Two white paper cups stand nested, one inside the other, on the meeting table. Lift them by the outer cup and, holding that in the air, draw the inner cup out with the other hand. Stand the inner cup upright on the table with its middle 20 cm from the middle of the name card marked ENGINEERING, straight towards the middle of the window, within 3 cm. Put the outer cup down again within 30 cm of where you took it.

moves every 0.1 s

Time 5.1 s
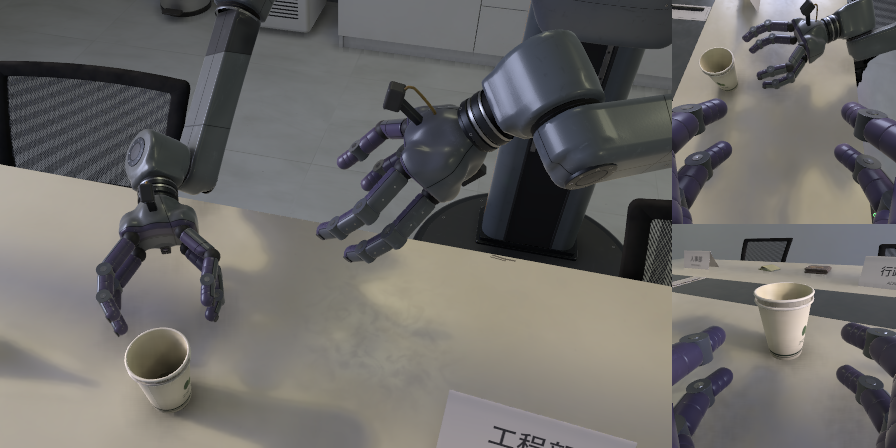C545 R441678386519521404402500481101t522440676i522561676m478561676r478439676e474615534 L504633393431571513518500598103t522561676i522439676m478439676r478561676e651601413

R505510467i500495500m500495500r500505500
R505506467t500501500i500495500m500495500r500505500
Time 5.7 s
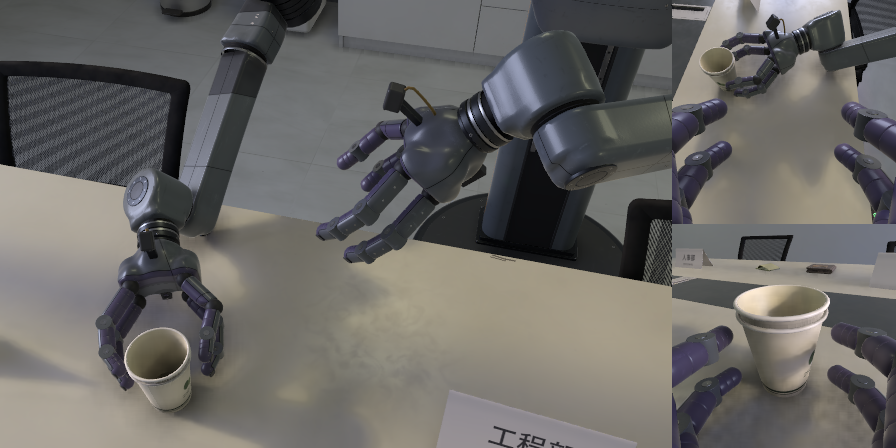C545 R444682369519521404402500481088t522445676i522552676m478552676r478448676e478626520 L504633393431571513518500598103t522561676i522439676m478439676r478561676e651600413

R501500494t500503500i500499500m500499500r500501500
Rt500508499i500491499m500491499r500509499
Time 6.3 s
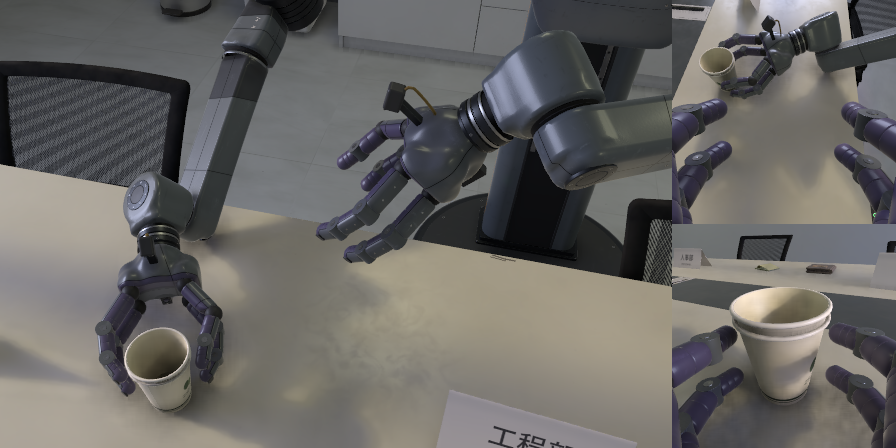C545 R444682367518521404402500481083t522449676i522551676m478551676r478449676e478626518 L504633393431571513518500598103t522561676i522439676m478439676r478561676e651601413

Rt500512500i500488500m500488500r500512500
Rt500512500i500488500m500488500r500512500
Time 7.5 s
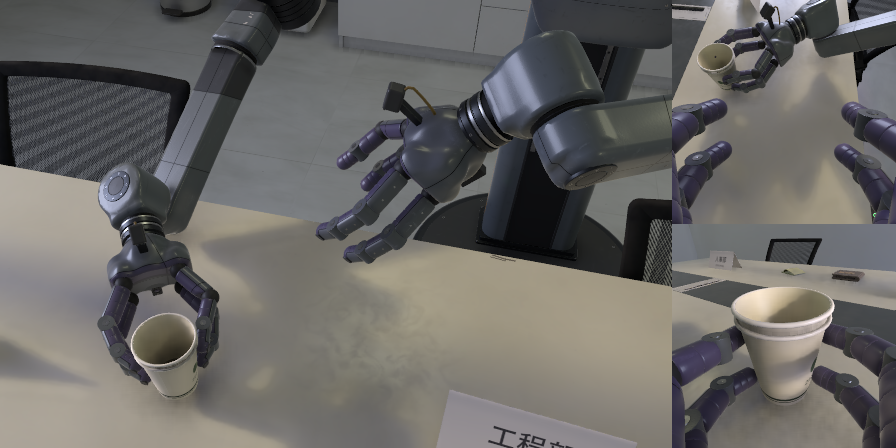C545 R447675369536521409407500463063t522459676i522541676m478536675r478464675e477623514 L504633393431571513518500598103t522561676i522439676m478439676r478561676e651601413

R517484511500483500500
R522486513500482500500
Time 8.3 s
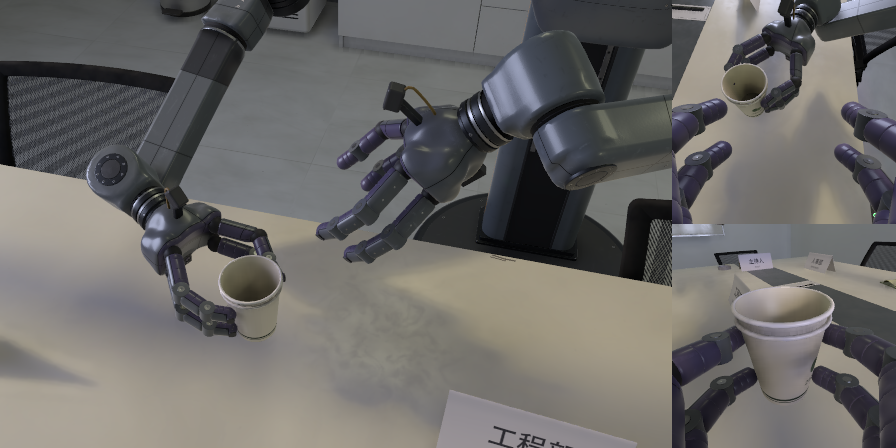C545 R473667385573521436434500425063t522459676i522541676m478536675r478464675e475617514 L504633393431571513518500598103t522561676i522439676m478439676r478561676e651601413

R536496521500487499500
R535497520500488500500
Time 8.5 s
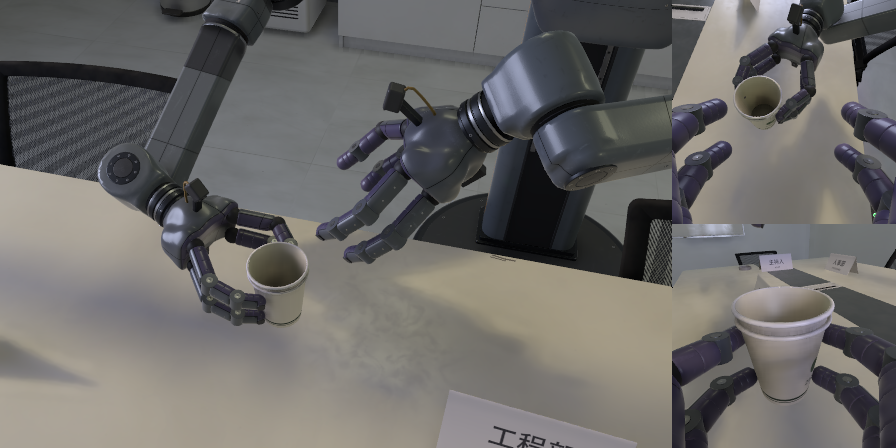C545 R481666390579521443441500419063t522459676i522541676m478536675r478464675e474616517 L504633393431571513518500598103t522561676i522439676m478439676r478561676e651601413

R530498518499490500500
R526499515499492500500
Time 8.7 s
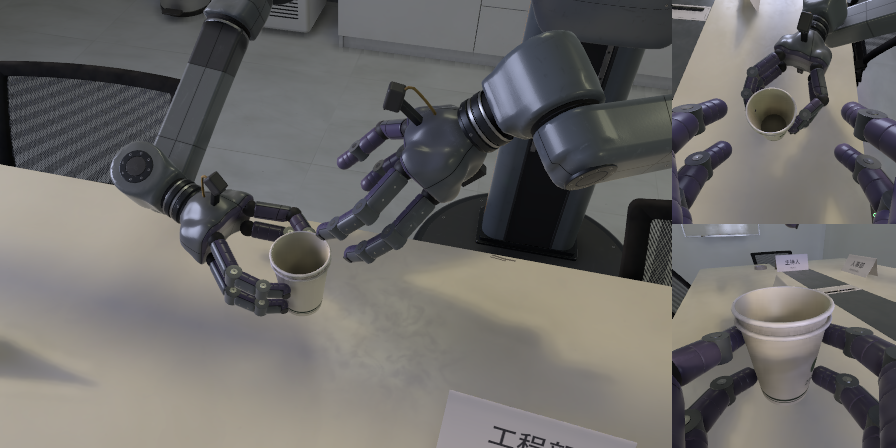C545 R487666394583521448447499415063t522459676i522541676m478536675r478464675e473614519 L504633393431571513518500598103t522561676i522439676m478439676r478561676e651601413

R519499510500494499500
R512499506500496499500
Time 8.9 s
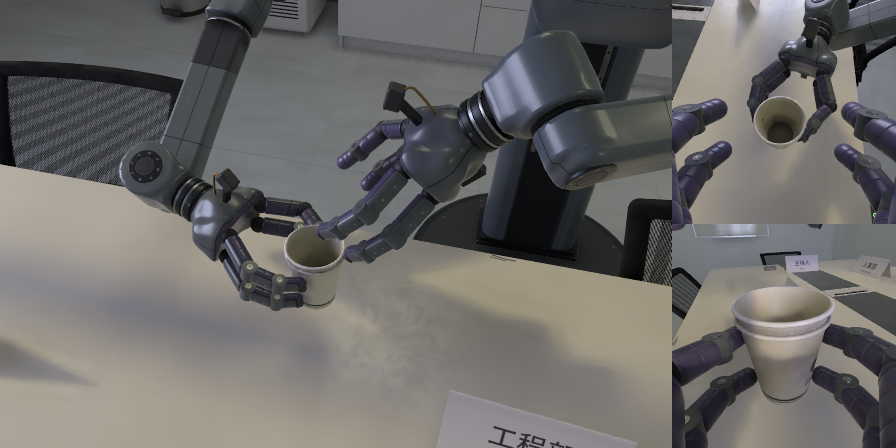C545 R491666396585521451450500414063t522459676i522541676m478536675r478464675e473614521 L504633393431571513518500598103t522561676i522439676m478439676r478561676e651601413

R505500503500498500500
hold
hold
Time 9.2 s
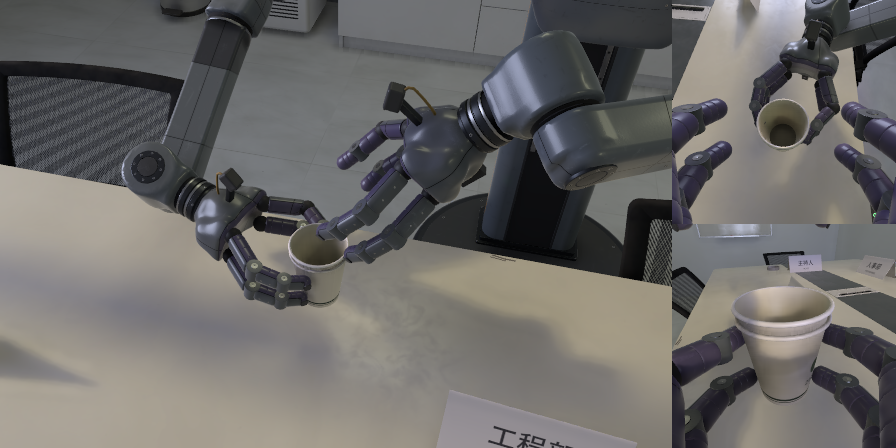C545 R491666396585521452451500413063t522459676i522541676m478536675r478464675e473613521 L504633393431571513518500598103t522561676i522439676m478439676r478561676e651601413

hold
L497503501
L494508501t500494500i500504500m500504500r500496500
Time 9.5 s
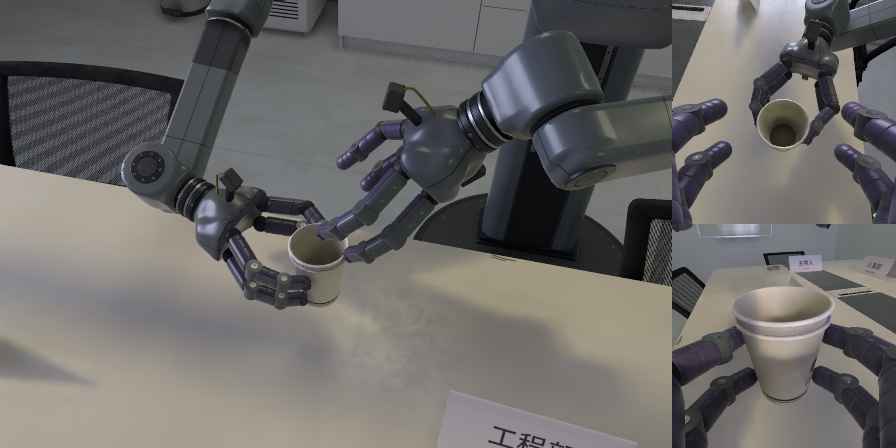C545 R491666396585521452451500413063t522459676i522541676m478536675r478464675e473613521 L503634393431571513518500598103t522561676i522439676m478439676r478561676e651601413

L488514503
L484519504i500504500m500504500r500495500
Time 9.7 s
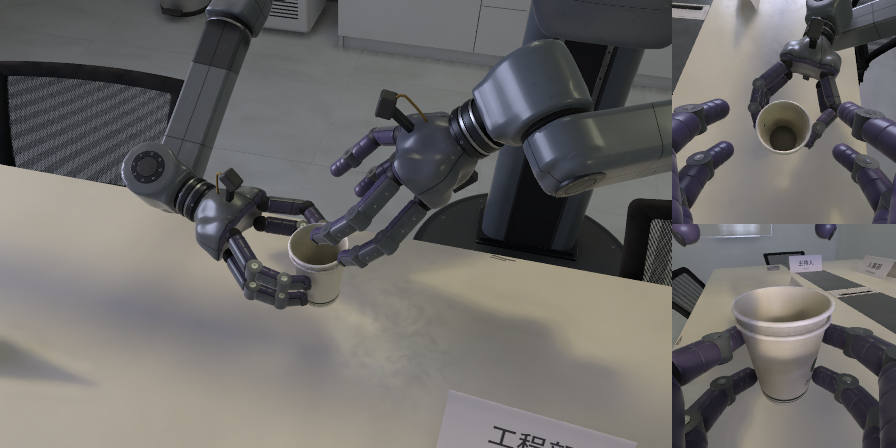C545 R491666396585521452451500413063t522459676i522541676m478536675r478464675e473613521 L501637394431571513518500598095t522556676i522442676m478442676r478558676e648602414

L482523504t500501500r500498500
L481522504t500499500i500504500m500504500r500496500
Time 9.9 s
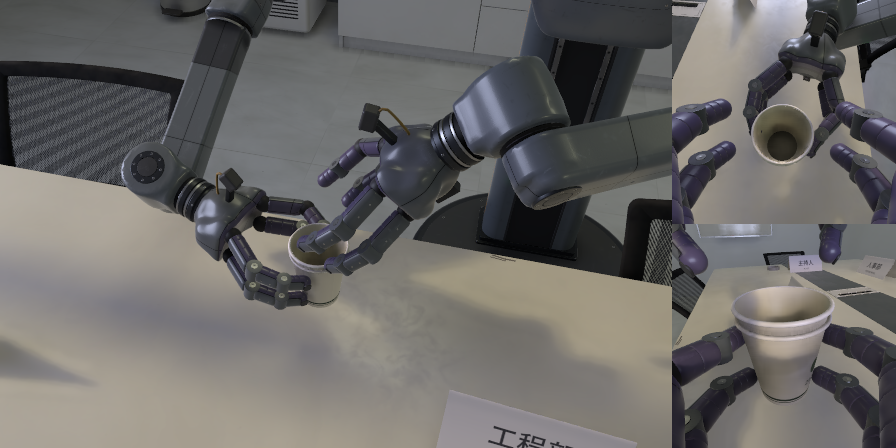C545 R491666396585521452451500413063t522459676i522541676m478536675r478464675e473613521 L497642395431571513518500598093t522556676i522443676m478443676r478556676e644604415

L484518504t500503500i500501500m500501500r500499500
L488514503t500498500i500505500m500505500r500494500
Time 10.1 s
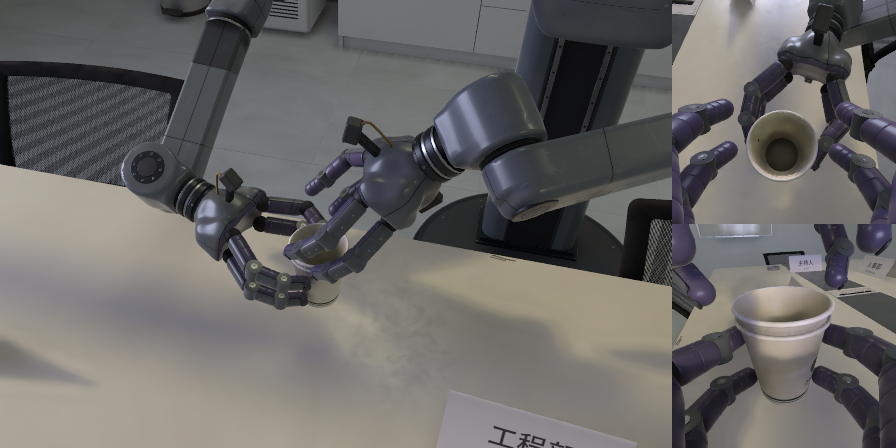C545 R491666396585521452451500413063t522459676i522541676m478536675r478464675e473613521 L493646396431571513518500598092t522556676i522445676m478445676r478555676e640606417

L492509501t500499500i500501500m500501500r500501500
R501499500 L495505501t500496500i500505500m500505500r500496500
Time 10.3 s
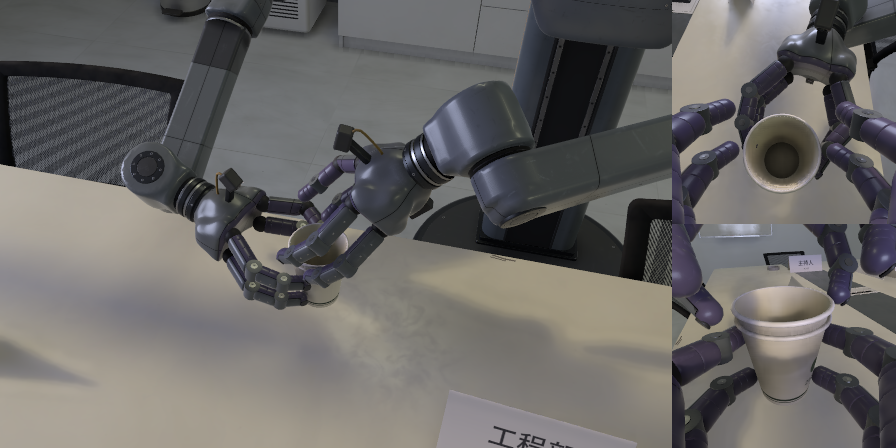C545 R491666396585521452451500413063t522459676i522541676m478536675r478464675e473613521 L491648396431571513518500598089t522555676i522447676m478447676r478553676e638607418

Lt500499500i500499500m500499500r500502500
Li500498500m500498500
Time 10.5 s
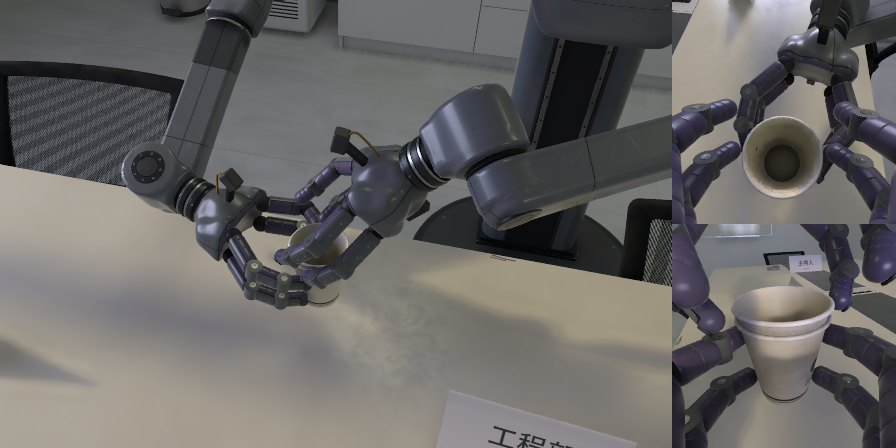C545 R491666396585521452451500413063t522459676i522541676m478536675r478464675e473613521 L490649396431571513518500598087t522554676i522447676m478447676r478553676e638607418

Lt500496500i500504500m500504500r500496500
Lt500488500i500512500m500512500r500488500
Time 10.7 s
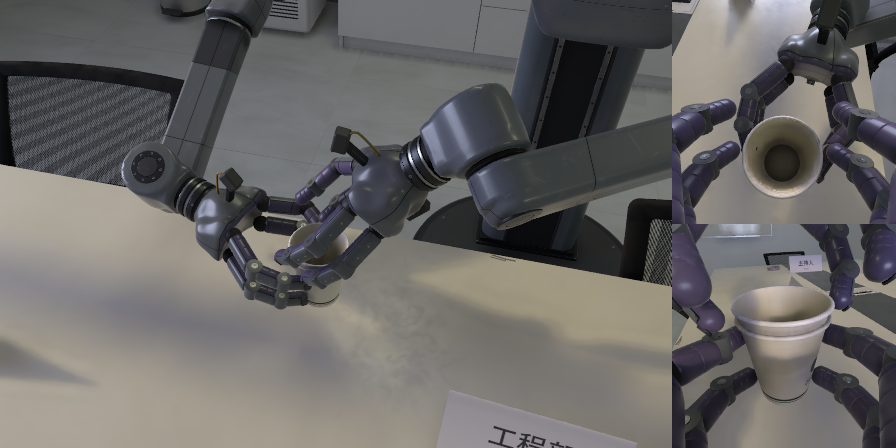C545 R491666396585521452451500413062t522459676i522541676m478536675r478464675e473613521 L490649396431571513518500598083t522551676i522449676m478449676r478552676e638607418

Lt500488500
L500500500t500497500i500505500m500505500r500494500
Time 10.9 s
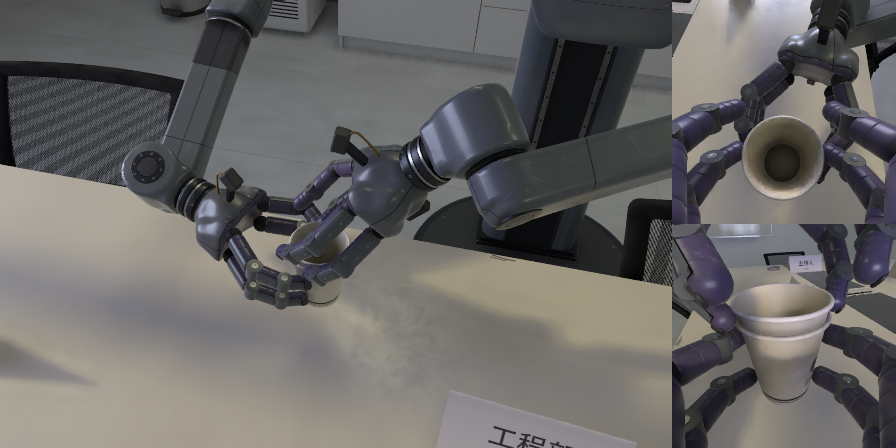C545 R492666396585521452451500413062t522459676i522541676m478536675r478464675e473613521 L490649396431571513518500598066t522543676i522457676m478455676r478545676e638607418

Li500501499m500502499
hold
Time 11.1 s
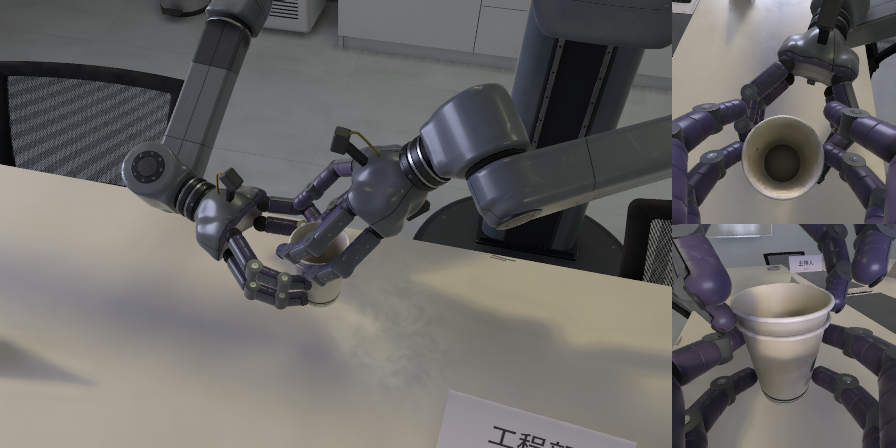C545 R492666396585521452451500413062t522459676i522540676m478536675r478464675e473613521 L490649396431571513518500598069t522545676i522457675m478454676r478545676e638607418

hold
Li500499500
Lt500496500i500503500m500506500r500495499
hold
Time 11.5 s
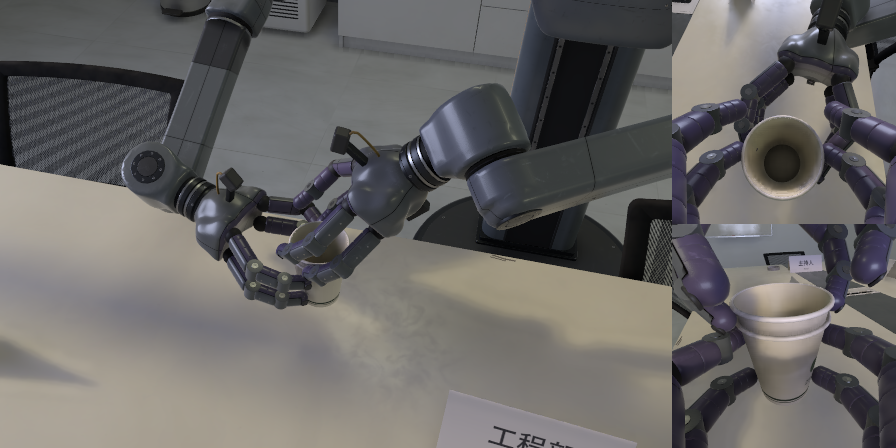C545 R491666396585521452451500413062t522459676i522540676m478536675r478464675e473613521 L490649396431571513518500598068t522544676i522457675m478455676r478544676e638607418

hold
hold
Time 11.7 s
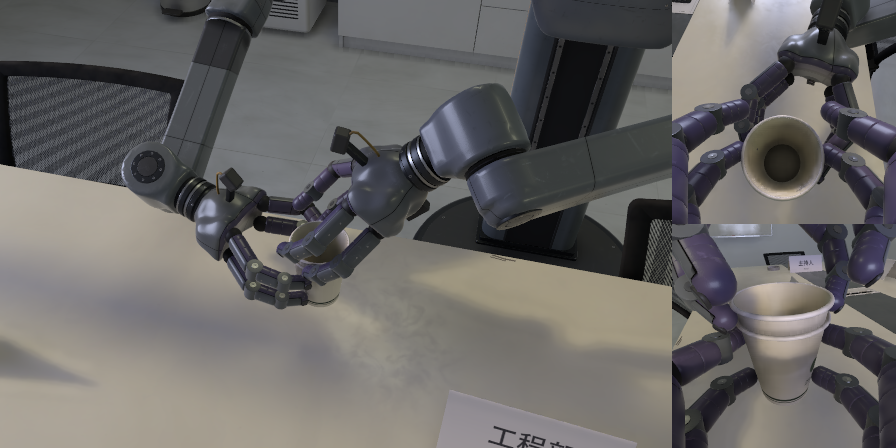C545 R492666396585521452451500413062t522459676i522540676m478536675r478464675e473613521 L490649396431571513518500598062t522542676i522460675m478455676r478544676e638607418

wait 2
L500497500
L500494500
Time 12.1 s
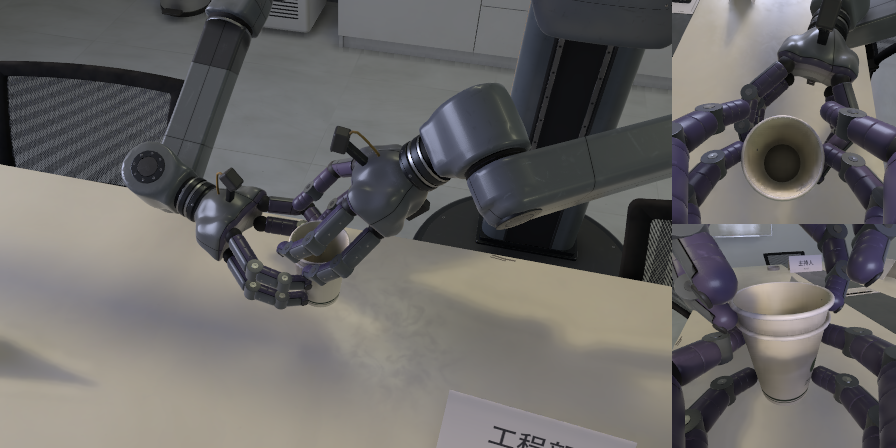C545 R492666396585521452451500413062t522459676i522540676m478536675r478464675e473613521 L490648396431571513518500598062t522542676i522460675m478456676r478543676e638607418

L500486500i500499500m500503500r500498500
L501478500
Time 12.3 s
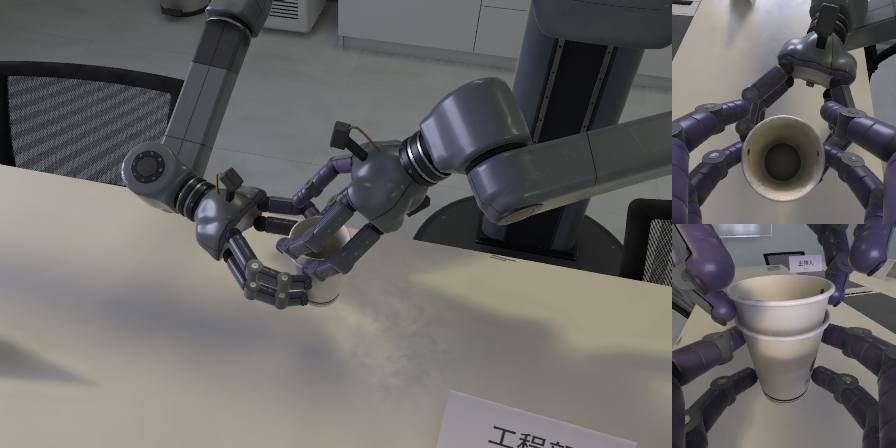C545 R491666396585521452451500413061t522459676i522540676m478536675r478464675e473613521 L490646396431571513518500598063t522542676i522460675m478457676r478543676e638605418

L501469500m500503500r500497501
L500464500
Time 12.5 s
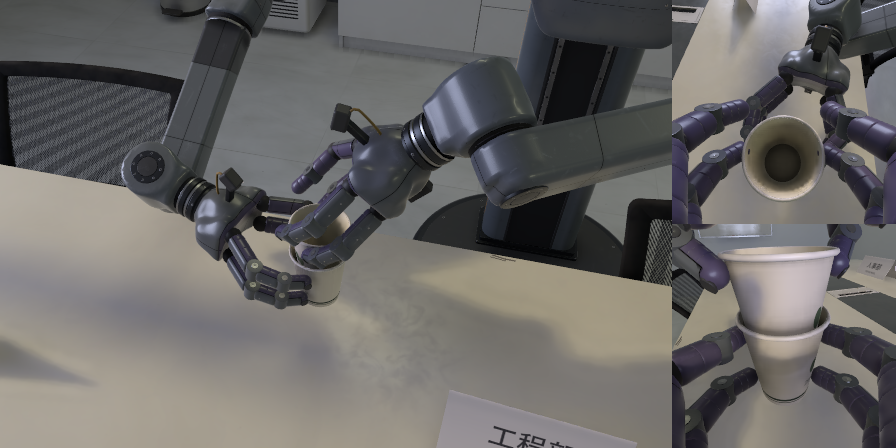C545 R491666396585521452451500413061t522460676i522540676m478535675r478464675e473613521 L490639396430571513518500598063t522541676i522459675m478457676r478543676e638602417

L500463500m500503500
L500468500m500504500r500496500
